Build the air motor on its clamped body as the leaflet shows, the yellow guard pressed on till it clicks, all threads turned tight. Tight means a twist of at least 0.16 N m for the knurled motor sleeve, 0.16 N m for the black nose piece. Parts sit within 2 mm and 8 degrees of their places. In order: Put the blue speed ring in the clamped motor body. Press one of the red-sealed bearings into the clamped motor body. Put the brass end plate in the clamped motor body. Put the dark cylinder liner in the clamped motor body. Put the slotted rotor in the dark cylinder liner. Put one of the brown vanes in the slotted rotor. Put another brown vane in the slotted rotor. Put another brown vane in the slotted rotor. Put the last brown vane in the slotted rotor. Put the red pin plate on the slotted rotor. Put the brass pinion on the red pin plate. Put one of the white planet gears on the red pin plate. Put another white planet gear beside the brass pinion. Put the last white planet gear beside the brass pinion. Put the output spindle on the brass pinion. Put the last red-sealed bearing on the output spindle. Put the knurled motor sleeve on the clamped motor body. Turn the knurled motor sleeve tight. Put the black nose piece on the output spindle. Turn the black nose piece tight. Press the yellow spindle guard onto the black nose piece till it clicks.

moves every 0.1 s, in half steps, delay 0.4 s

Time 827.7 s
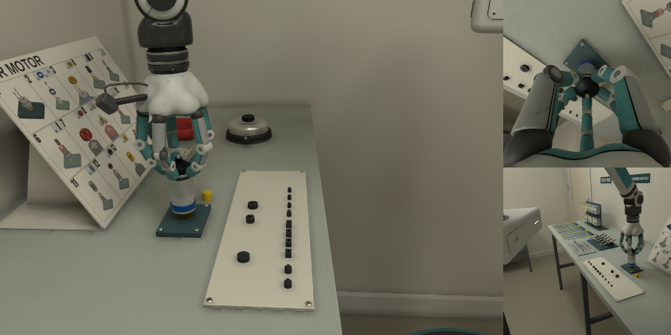C523 R469568402500600500535500594032t500475646i524492646m514519646r486519646l477492646e541435420

R502496501500518500500
hold
hold
Rt500509496i489503495m494492495r507490494l509502496
Rt500502499i497501499m499498499r502498499l502501499
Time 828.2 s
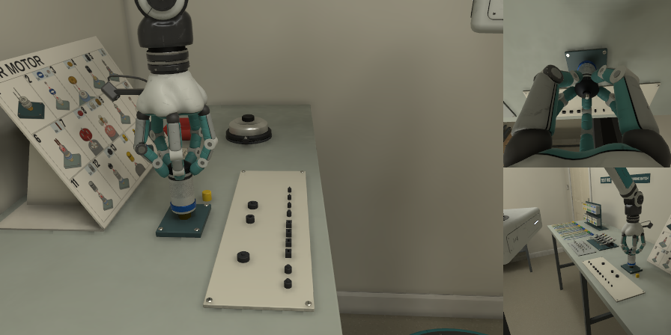C523 R469568402500600500589500546032t500475646i523492646m514519646r486519646l477492646e541435420

Rt500499500i501500500m501500500r500501500l499500500
Rm501500500
Rt500499500i501500500m500501500r500500499
Rm500501500r500500499l500499500
Rt500496500i503499500m502503500r498502500l497499500
Rt500497500r498503500l496498500
Rm501501500r498502500l497499500
Rm501501500r498502500l499500500
R504498500500488500500r499502500
R504498500500448500500m501501500
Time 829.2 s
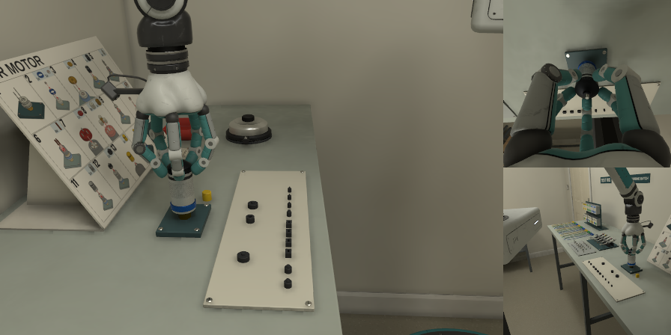C523 R469568402500600500589500546040t500471647i526492646m516523646r484522647l474491646e541435420

R504498502500412500500t500499500i501500500l499500500
R502498501500396500500
R502498501499394502500
R504496502499392502500
R504496502500392500500
